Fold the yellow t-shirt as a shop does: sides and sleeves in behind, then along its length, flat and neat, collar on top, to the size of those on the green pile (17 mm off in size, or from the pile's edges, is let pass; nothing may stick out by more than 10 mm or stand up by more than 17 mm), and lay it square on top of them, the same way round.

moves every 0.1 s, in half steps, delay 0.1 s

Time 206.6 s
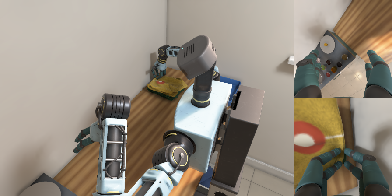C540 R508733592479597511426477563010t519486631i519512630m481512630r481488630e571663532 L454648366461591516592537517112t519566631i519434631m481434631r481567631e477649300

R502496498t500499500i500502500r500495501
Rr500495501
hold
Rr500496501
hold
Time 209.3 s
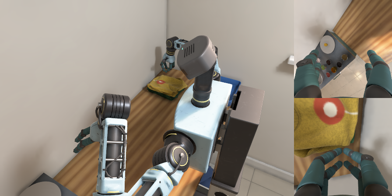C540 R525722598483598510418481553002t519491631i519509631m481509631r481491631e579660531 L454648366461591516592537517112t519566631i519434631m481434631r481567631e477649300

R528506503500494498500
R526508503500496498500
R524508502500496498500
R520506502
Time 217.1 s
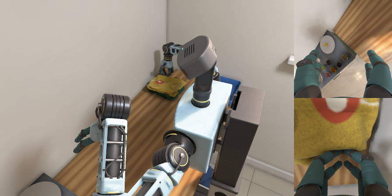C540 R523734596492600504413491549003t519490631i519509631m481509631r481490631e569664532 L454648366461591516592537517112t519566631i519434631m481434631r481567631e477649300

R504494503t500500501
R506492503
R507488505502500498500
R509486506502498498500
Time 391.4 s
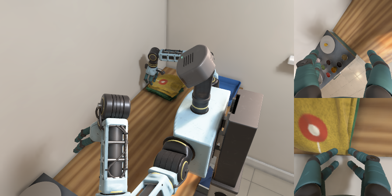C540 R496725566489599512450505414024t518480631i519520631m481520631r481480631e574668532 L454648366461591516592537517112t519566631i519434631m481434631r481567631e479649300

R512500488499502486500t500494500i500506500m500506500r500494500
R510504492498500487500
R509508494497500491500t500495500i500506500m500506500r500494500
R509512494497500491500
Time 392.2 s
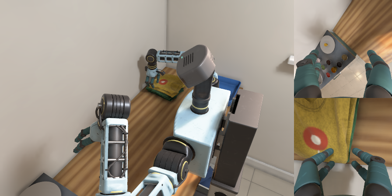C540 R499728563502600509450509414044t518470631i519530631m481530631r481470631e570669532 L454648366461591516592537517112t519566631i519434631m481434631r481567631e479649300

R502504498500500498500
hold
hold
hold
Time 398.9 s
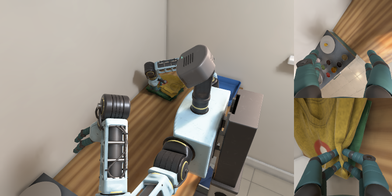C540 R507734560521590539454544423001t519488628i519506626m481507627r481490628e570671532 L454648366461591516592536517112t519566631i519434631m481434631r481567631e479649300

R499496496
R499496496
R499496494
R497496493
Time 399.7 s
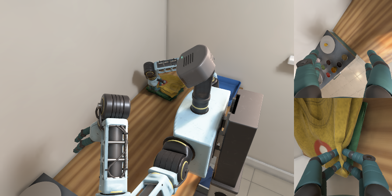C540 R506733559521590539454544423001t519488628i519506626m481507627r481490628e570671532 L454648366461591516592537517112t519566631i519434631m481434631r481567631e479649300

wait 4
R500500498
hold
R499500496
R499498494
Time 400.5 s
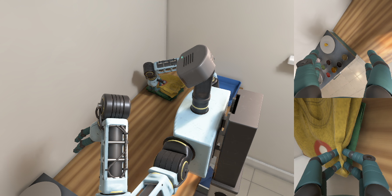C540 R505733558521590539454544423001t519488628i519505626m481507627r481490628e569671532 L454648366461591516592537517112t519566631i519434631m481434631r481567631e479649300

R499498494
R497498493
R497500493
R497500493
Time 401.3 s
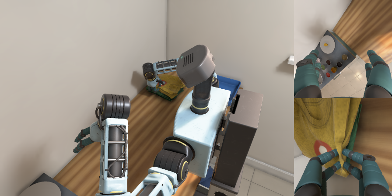C540 R504733557521590539454544423001t519488628i519505626m481507627r481490628e568671532 L454648366461591516592537517112t519566631i519434631m481434631r481567631e479649300

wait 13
R500500498498500502500
R499500496493498505500
R499500494491498506500
R499500494489500506500i500469477m500467475r500536473
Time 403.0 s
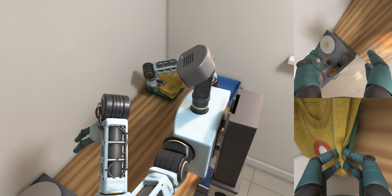C540 R504733556520590538454543422001t519488628i519505626m481507627r481490628e569671532 L454648366461591516592536517112t519566631i519434631m481434631r481567631e479649300

R499500496489500506500t500525486i500470478m500468476r500535474
R499500496489500506500t500522488i500473481m500470479r500532477
R499498496489500506500t500517492i500479488m500477486r500526485
R499498494489500506500t500515493i500482490m500480488r500523487
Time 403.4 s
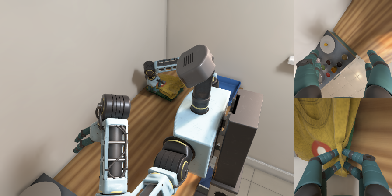C540 R504733555517593532453536419002t519488628i519506626m481507627r481490628e570671532 L454648366461591516592537517112t519566631i519434631m481434631r481567631e479649300

R499498494488500508500t500511496i500488495m500486493r500517492
R499498494490500508500t500501500i500503501m500501500r500502499
R499498494491500506500t500493502i500513504m500511503r500491502
R499498494489500506500t500490502i500516504m500515503r500487502
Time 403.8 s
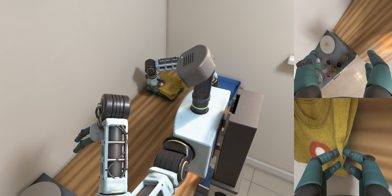C540 R503733554513596526452528417003t519487629i519507627m481508628r481490629e572671532 L454648366461591516592536517112t519566631i519434631m481434631r481567631e479649300

R499498496489500506500t500489502i500516503m500516503r500486502
R499498496489500506500
R499498496489500506500i500505501m500505501r500496501
R499496496491500506500t500499500i500501500m500501500
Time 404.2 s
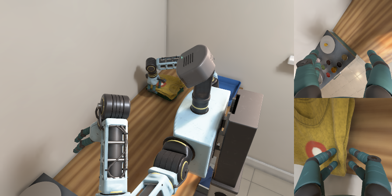C540 R503733553509598519451521416030t519477631i519523631m481523631r481477631e573670532 L454648366461591516592536517112t519566631i519434631m481434631r481567631e479649300

R501496496493500505500
hold
hold
hold
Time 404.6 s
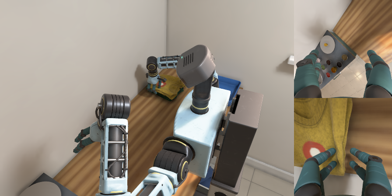C540 R502732553507599515450516415033t519476631i519524631m481524631r481476631e574670531 L454648366461591516592537517112t519566631i519434631m481434631r481567631e479649300

hold
R502494498
R502490498t500496500i500504500m500504500r500496500
R502482498
R502478498t500495500i500506500m500506500r500494500
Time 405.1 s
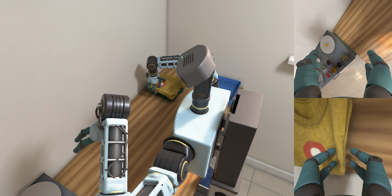C540 R503731553507599515450516415036t519474631i519526631m481526631r481474631e574670531 L454648366461591516592537517112t519566631i519434631m481434631r481567631e479649300

R504472499t500495500i500506500m500506500r500494500
R506468499t500495500i500506500m500506500r500494500
R510464500498500500500t500493500i500507500m500507500r500493500
R512460500498500502500
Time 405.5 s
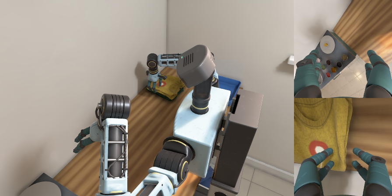C540 R503727553506599515450516415048t519468631i519532631m481532631r481468631e575669531 L454648366461591516592537517112t519566631i519434631m481434631r481567631e479649300

R518458501495500503500t500492500i500508500m500508500r500492500
R524456504493500503500t500495500i500506500m500506500r500494500
R533454508491500503500t500492500i500509500m500509500r500491500
R541454511491498503500t500495500i500506500m500506500r500494500
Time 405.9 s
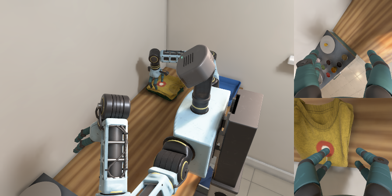C540 R506720553505599512450513414063t519460631i519539631m481539631r481461631e578668531 L454648366461591516592536517112t519566631i519434631m481434631r481567631e479649300

R548452515491500503500t500491500i500509500m500509500r500491500
R556452518491500503500t500495500i500506500m500506500r500494500
R559454521493500503500t500491500i500509500m500509500r500491500
R563454522493500503500t500495500i500506500m500506500r500494500
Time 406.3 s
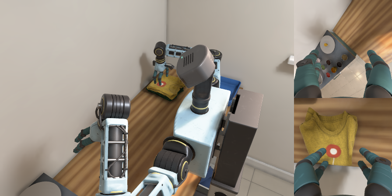C540 R514712556503600507450507414079t519452631i519548631m481548631r481452631e584666530 L454648366461591516592536517112t519566631i519434631m481434631r481567631e479649300

R563458522493500503500t500491500i500509500m500509500r500491500
R564458520493500503500t500495500i500506500
R560462519493500503500t500492500i500509500m500509500r500491500
R556466518
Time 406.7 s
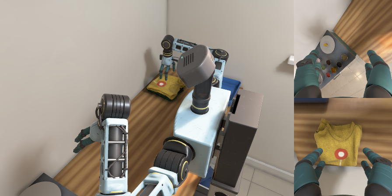C540 R525705560501600503450503413096t519443631i519556631m481556631r481444632e591664527 L454648366461591516592536517112t519566631i519434631m481434631r481567631e479649300

R548472517496500501500t500492500i500509500m500509500r500491500
R540478513t500494500
R525486507
hold
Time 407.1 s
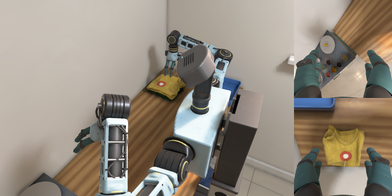C540 R532700563500600500450500413112t519434631i519565631m481565631r481434632e596664525 L454648366461591516592537517112t519566631i519434631m481434631r481567631e479649300

hold
R502498498500500500500
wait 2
R511500498
R521502498502500502500t500502500i500498500m500498500r500502500
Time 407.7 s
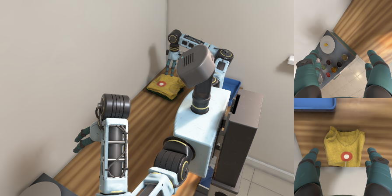C540 R533700563500600500450500413112t519434631i519566631m481566631r481434631e597664524 L454648366461591516592537517112t519566631i519434631m481434631r481567631e479649300

R531506499501500504500t500507502i500489503m500489503r500511503e529504487
R539508499503500505500t500504500i500496500m500495500r500505500e536506480
R545512500503500507500t500510503i500485504m500484504r500516504
R551516499503500507500t500501499i500500498m500500498r500499498
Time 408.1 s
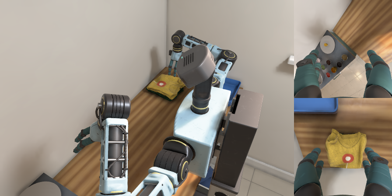C540 R538701563498600501450500413105t519439632i519560633m481560633r481440633e601664522 L454648366461591516592537517112t519566631i519434631m481434631r481567631e479649300

R555520500503500507500i500501499m500501499r500498499
R557522498505500507500t500507501i500488501m500488501r500511501
R557526498505500507500t500501499i500500498m500500498r500500498
R555530498504500509500t500502499i500500498m500500498
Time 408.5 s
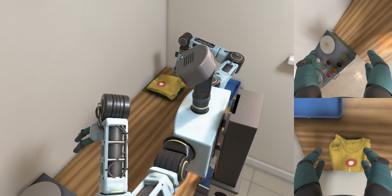C540 R547705563493600504450500413093t519444633i519553633m481553633r481446634e609664516 L454648366461591516592536517112t519566631i519434631m481434631r481567631e479649300

R553534497504500509500t500499498i500503497m500504497r500497497
R549536497504500509500t500502499i500498499m500499499r500501499
R546538494506500509500t500504500i500497500r500504500
R543540496506500511500t500509501i500486502m500486502r500513502
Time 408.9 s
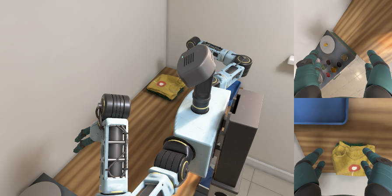C540 R556711563488599506450500413092t519445631i519554631m481554631r481445631e617665509 L454648366461591516592536517112t519566631i519434631m481434631r481567631e479649300

R540544495506500511500t500504500i500497500m500496500r500504500e531514455
R536548494506500509500t500507501i500488501m500488501r500511501e528518458
R531550496506500509500t500518499i500472497m500472497r500527497
R527550495504500509500t500503499i500499499m500499499r500502499
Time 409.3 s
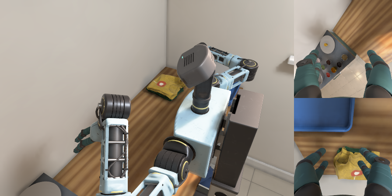C540 R562718562482598510450500413076t519453632i519544632m481544632r481455632e623667501 L454648366461591516592537517112t519566631i519434631m481434631r481567631e479649300

R523546496504500509500t500503499i500497499m500497499r500504499
R519540495t500496500i500510500m500510500r500491500
R513534496503500505500t500498500i500506500m500506500r500494500
R509528496503500505500t500499500
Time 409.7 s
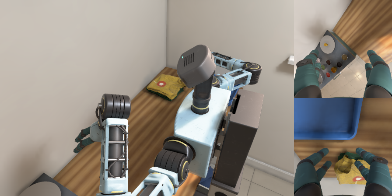C540 R566726562478597512450500413065t519458631i519539631m481539631r481461632e626669496 L454648366461591516592537517112t519566631i519434631m481434631r481567631e479649300

R507518497
hold
hold
hold
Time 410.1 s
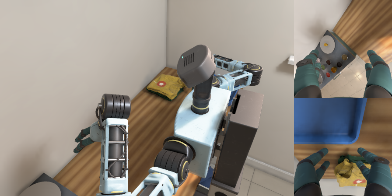C540 R567729562476596514450500413069t519457631i519543632m481543631r481457632e627669494 L454648366461591516592537517112t519566631i519434631m481434631r481567631e479649300

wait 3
R498500500
hold
hold
R500498500
hold
hold
R500504500
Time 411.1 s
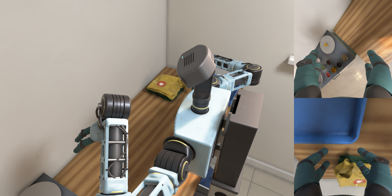C540 R567729562476596514450500413069t519457631i519543631m481543631r481457632e627669494 L454648366461591516592537517112t519566631i519434631m481434631r481567631e479649300

R498508502
R495514503
R495516503
R495520505
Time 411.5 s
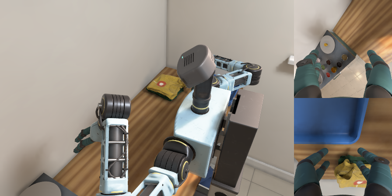C540 R566731562476596513450500413069t519457631i519543631m481543631r481457632e626669495 L454648366461591516592537517112t519566631i519434631m481434631r481567631e479649300

R495520507
R495518507
R496516509500502500500
R498512512
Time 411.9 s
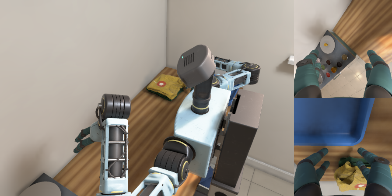C540 R565734564476596513450500413069t519457631i519543631m481543631r481457632e625670497 L454648366461591516592537517112t519566631i519434631m481434631r481567631e479649300

R499510514
R501508514
R503506517
R505502519e494506509
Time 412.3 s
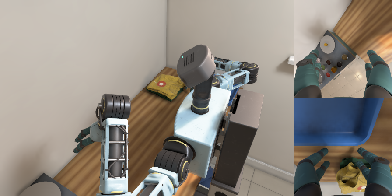C540 R565736566476596513450500414069t519457631i519543631m481543631r481457632e624670499 L454648366461591516592537517112t519566631i519434631m481434631r481567631e479649300

R502500521e492506513
R504500521e492510511
R505500519e492502513
R505498517e495504507
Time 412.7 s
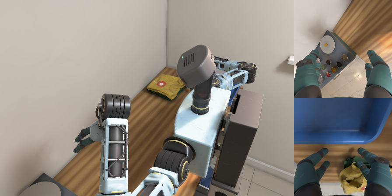C540 R566737570476596513450500414069t519457631i519543631m481543631r481457632e623671501 L454648366461591516592537517112t519566631i519434631m481434631r481567631e479649300

R501498514e494498509
R499498514e495502507
R500500512e495502507
R500498512e495500507
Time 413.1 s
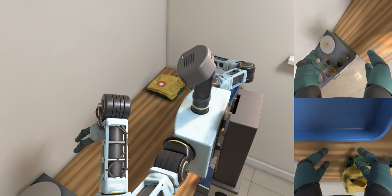C540 R566737573476596513450500414069t519457631i519543631m481543631r481457632e622671503 L454648366461591516592537517112t519566631i519434631m481434631r481567631e479649300

R500498510
R499498508
R499498504
R500498502
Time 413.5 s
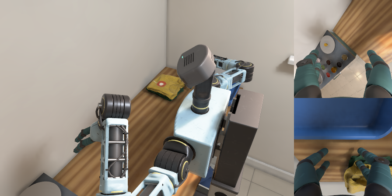C540 R566737574476596513450500414069t519457631i519543631m481543631r481457632e621671504 L454648366461591516592537517112t519566631i519434631m481434631r481567631e479649300

hold
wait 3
R500498502
R499498504
R499498504
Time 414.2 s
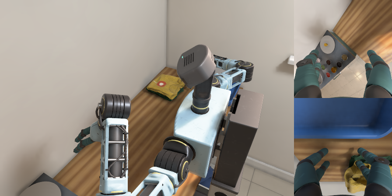C540 R566736575476596514450500414069t519457631i519543631m481543631r481457632e620671504 L454648366461591516592537517112t519566631i519434631m481434631r481567631e479649300

R499498506
R499498506502498500500
R499498506
R499498506
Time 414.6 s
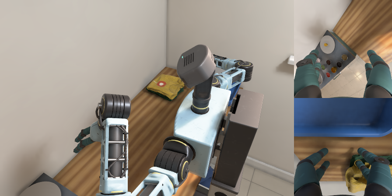C540 R566736576476596514450500413069t519457631i519543631m481543631r481457632e620671505 L454648366461591516592537517112t519566631i519434631m481434631r481567631e479649300

hold
R499498504
hold
hold
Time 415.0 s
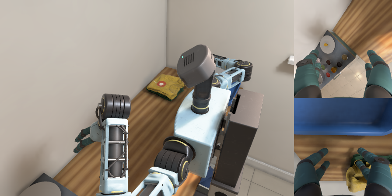C540 R565736577476596514450500413069t519457631i519543631m481543631r481457632e619671506 L454648366461591516592537517112t519566631i519434631m481434631r481567631e479649300

hold
R505500497
R507498495
R512498492
R514496490
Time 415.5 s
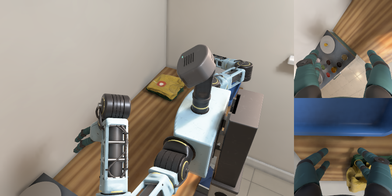C540 R566736577476596514450500413069t519457631i519543631m481543631r481457632e619671505 L454648366461591516592537517112t519566631i519434631m481434631r481567631e479649300

R514496488
R515494486500502500500
R515494486
R513494484
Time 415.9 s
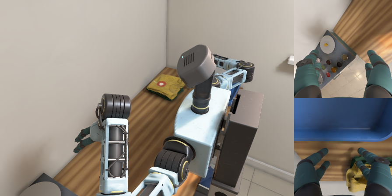C540 R569736575476596514450500413069t519457631i519543631m481543631r481457632e621671503 L454648366461591516592537517112t519566631i519434631m481434631r481567631e479649300

R509492481
R508492481
R504492480
R504492480
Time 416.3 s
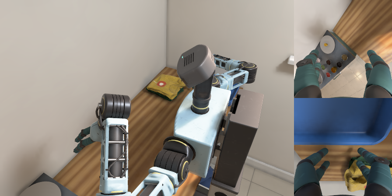C540 R570734572476596514450501414069t519457631i519543631m481543631r481457632e623671501 L454648366461591516592537517112t519566631i519434631m481434631r481567631e479649300

R501492484
R501492486
hold
hold
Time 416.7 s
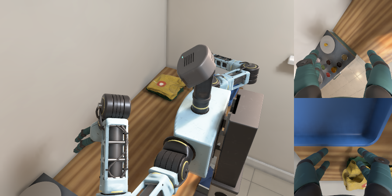C540 R570733570476596514449500414069t519457631i519543631m481543631r481457632e624670498 L454648366461591516592537517112t519566631i519434631m481434631r481567631e479649300

hold
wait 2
R500494502498498500500
R499490506496498501500t500498500i500502500m500502500r500498500
R500484512492498501500
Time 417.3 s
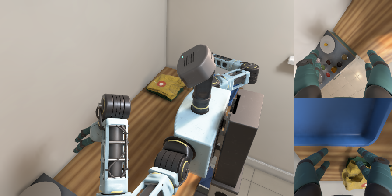C540 R570733570476596514450500413069t519457631i519543631m481543631r481457632e624670498 L454648366461591516592537517112t519566631i519434631m481434631r481567631e479649300

R499478516491498503500t500496500i500504500m500504500r500496500
R499474518489498502500
R496472520487496502500t500496500i500504500m500504500r500496500
R494474521486496501500
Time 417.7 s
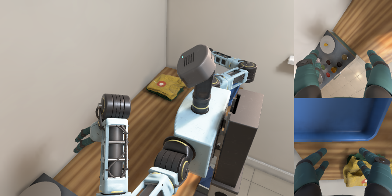C540 R570729572475596508451494413076t519454631i519546632m481546631r481454632e622670501 L454648366461591516592537517112t519566631i519434631m481434631r481567631e479649300

R490476523486496501500t500496500i500504500m500504500r500496500
R486482524486496501500
R484488523486496501500t500496500i500504500m500504500r500496500
R480490523484496499500
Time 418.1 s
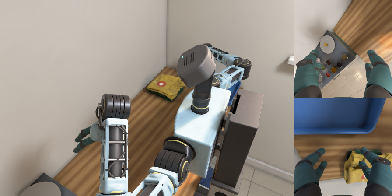C540 R568726576474596498453486413084t519450631i519549632m481549632r481450632e618669508 L454648366461591516591537517112t519566631i519434631m481434631r481567631e479649300

R478492522484498499500t500496500i500504500m500504500r500496500
R472494521482498499500
R470494521484498499500t500497499i500505499m500505499r500496499
R470496521484498499500t500498499
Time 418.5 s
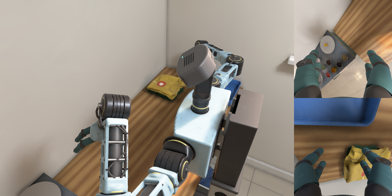C540 R564725580474596488455477414091t519446631i519553632m481553632r481446632e610668516 L454648366461591516591537517112t519566631i519434631m481434631r481567631e479649300

R472496521486498499500t500496500i500505500m500505500r500496500
R472498519488498500500i500503500m500503500r500497500
R475498516490498500500t500496500i500504500m500504500r500496500
R477498512492498501500t500498500
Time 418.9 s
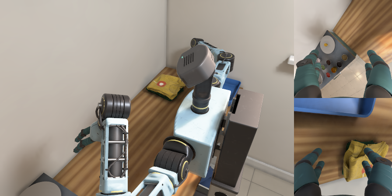C540 R559724584474594479456469416100t519442631i519558631m481558631r481442631e600667523 L454648366461591516592537517112t519566631i519434631m481434631r481567631e479649300

R482496509492500501500
R489496506496500499500
hold
hold
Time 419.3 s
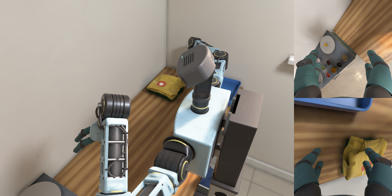C540 R556724585474593475456466417104t519440631i519560631m481560631r481440631e593667526 L454648366461591516592537517112t519566631i519434631m481434631r481567631e479649300

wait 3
R501500496
R503500496
hold
hold
